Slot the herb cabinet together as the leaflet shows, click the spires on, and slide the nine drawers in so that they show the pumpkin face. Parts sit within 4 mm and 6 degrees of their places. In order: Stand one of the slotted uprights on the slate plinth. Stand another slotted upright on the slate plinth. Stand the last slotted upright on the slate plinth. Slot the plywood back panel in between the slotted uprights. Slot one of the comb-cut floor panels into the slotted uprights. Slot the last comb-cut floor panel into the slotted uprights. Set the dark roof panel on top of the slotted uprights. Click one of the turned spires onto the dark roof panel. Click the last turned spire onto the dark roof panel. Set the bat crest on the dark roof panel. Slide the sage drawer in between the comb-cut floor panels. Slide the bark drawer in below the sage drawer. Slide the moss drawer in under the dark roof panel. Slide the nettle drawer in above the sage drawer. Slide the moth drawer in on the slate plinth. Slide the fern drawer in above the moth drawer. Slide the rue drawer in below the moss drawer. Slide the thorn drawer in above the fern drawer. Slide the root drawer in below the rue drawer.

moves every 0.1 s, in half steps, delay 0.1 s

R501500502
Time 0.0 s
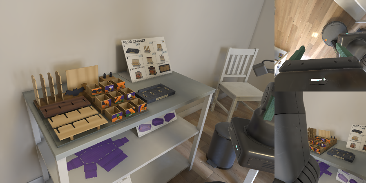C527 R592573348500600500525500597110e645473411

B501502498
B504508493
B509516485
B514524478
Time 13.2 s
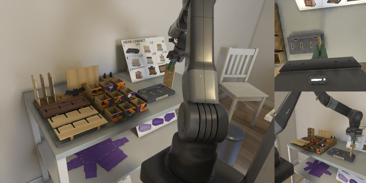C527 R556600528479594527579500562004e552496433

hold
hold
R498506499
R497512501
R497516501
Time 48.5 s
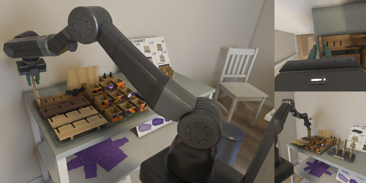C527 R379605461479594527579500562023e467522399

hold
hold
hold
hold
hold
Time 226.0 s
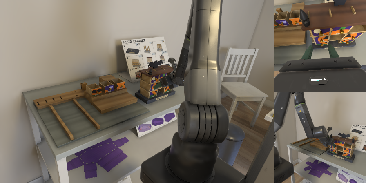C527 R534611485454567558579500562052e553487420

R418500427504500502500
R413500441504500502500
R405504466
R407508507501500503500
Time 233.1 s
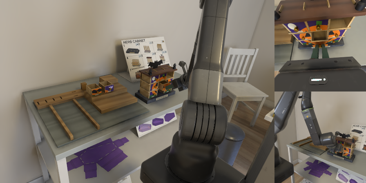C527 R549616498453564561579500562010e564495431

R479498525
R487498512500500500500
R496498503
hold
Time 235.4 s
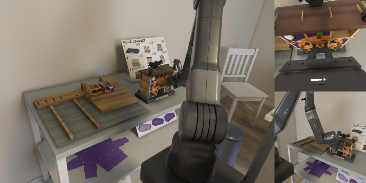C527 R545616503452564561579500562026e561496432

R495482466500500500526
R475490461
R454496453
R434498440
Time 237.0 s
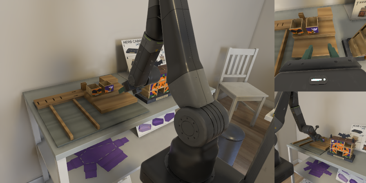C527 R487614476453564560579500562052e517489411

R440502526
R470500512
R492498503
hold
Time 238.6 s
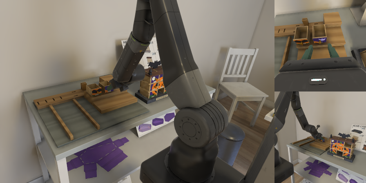C527 R473615483453564561579500562052e510492412

R483522521
R489514513
R496506507
hold
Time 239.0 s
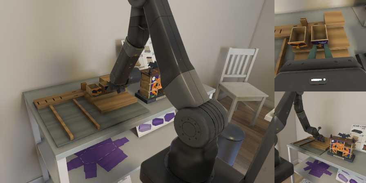C527 R469620487453564561579500562022e506497417

R501500498
hold
R501498498500500500478
hold
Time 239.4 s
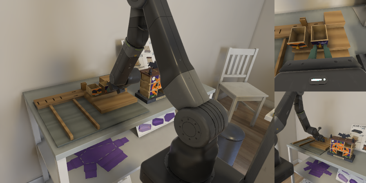C527 R469621487453564561579500562022e506498417

hold
hold
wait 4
R504488497
R506478496
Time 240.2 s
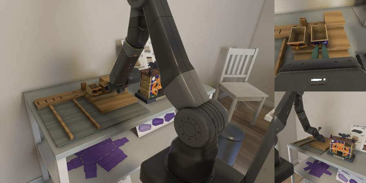C527 R469621488453564561579500562010e506497417

R515478492
R525484486
R543490477
R560490465
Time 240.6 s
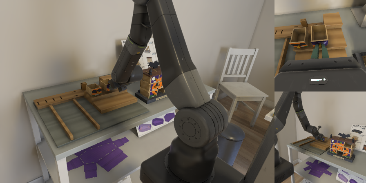C527 R472617486453564561579500562010e509494415

R578490456
R589488451
R596488447
R597488446
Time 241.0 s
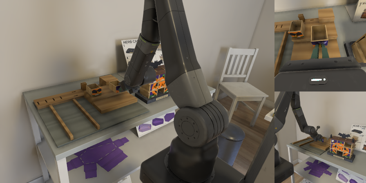C527 R485615479453564561579500562010e517490413

R596488447
R596488447
R597490450
R598488455
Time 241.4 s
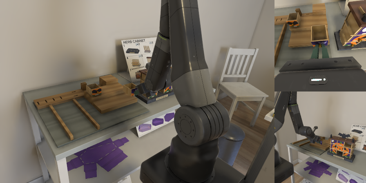C527 R508613466453564561579500562010e528486412

R600486479
R600486505
R596486537500498500500
R588484557
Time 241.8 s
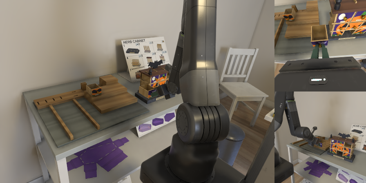C527 R530610462452564561579500562010e546483412

R585486567
R583486566
R583486566
R582486568
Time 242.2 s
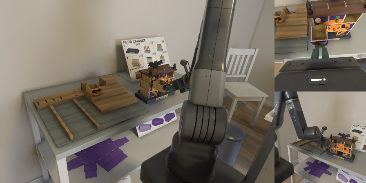C527 R548607475452564560578500563010e563484413

R582486568
R577486565
R563486552
R546490539
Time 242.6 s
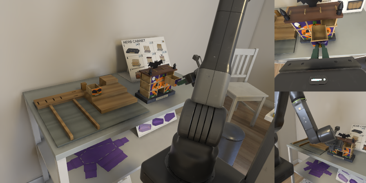C527 R566604490452564560578500563010e575488415

R523492521
hold
hold
hold
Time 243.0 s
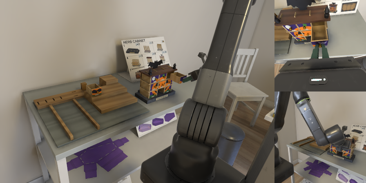C527 R573603495452564560578500562010e579489416

hold
hold
R496500498
R494500499
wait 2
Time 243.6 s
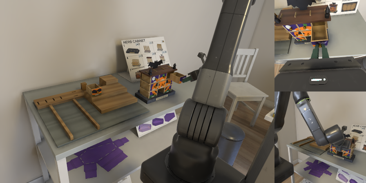C527 R572603495452564560578500562010e578489417

hold
R492502507
R484504519
R479504525
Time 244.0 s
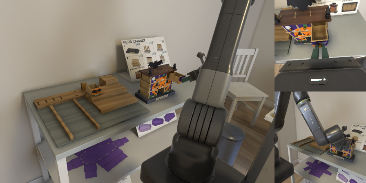C527 R571604496452564560578500562010e578489417

R477500529
R471500535503502499500
R463500542
R459500546
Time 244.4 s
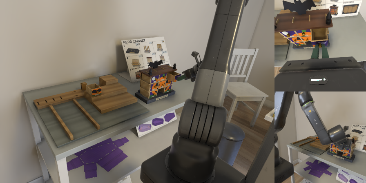C527 R565604503453564561578499562010e575491421

R461500546
R470498537
R479498523
R487498512
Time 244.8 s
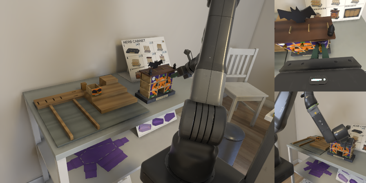C527 R558605513453564561579499562010e570493426

hold
hold
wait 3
R502498496
hold
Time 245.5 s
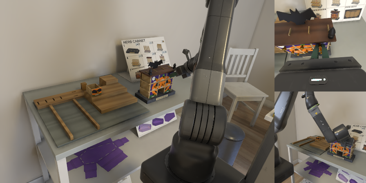C527 R557605514453563561579499562010e569494427

hold
hold
R499498497500500500516
hold
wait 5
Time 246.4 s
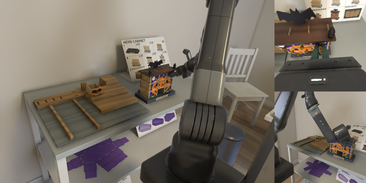C527 R558604513453564561579499562010e570494427

hold
hold
hold
R508488488
R514476476
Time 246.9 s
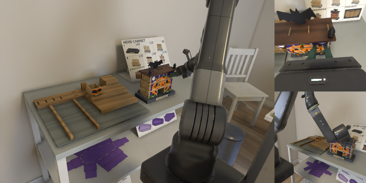C527 R558604513453564561579499562026e570494427

R512476468
R496484467500500500526
R479494465
R462502461501500503500
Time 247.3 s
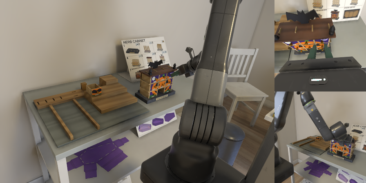C527 R559600507453563561579499562026e570490422

R441510448
R427514436504500502500
R419514430504500502500
R418516427504500502500
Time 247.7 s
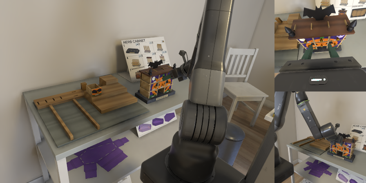C527 R546603496452561562579499562052e563487418

R418514427
R418514427503500504500
R417514429
R419516430503500504500
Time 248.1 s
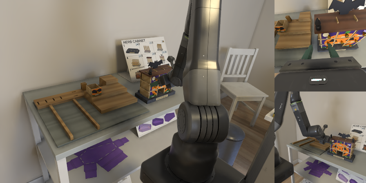C527 R528606480451559564579500562052e550485416

R414516435
R410516444502500501500
R402514464502500501500
R397512482
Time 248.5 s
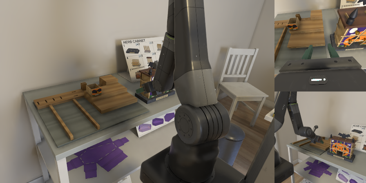C527 R510609468450558565579499562052e532485413

R394512496
R393512504
R392512506
R394510507
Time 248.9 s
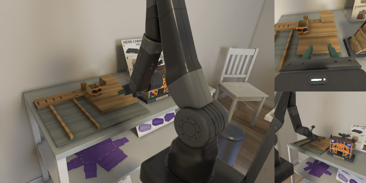C527 R487612468450557565579499561052e516488408

R396510506
R399510505
R415508504
R440506504
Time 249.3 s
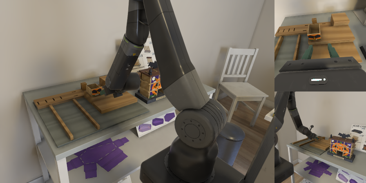C527 R464615469450557565579500561052e504492404

R470502501
R491498500
hold
R503498499
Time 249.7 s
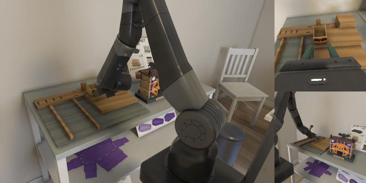C527 R458615469450557565579500562052e501493404

hold
hold
R504500500
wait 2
R503498499
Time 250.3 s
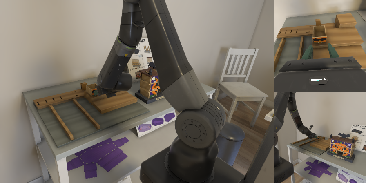C527 R459616470450557565579500562052e501493404

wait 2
R494508508500500500470
R486518520
R482522522
R484518519
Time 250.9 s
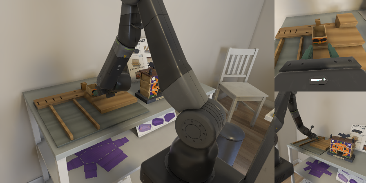C527 R457617472450557565579500562052e499495406

R489510513
R496504507
hold
hold
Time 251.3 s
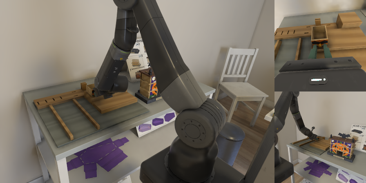C527 R454620475450558565579500562022e496498409

R501498498499500502478
hold
R503500499
hold
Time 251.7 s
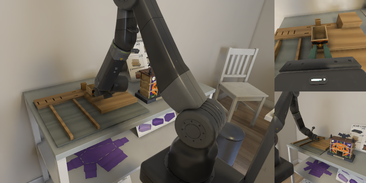C527 R454620475449557564579500562022e496498409

hold
hold
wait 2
R503488499
R508478497
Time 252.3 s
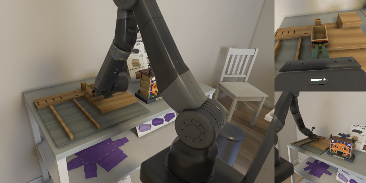C527 R454620475449557564579500562009e496498409

R516478495
R524488492
R541494489
R559496485
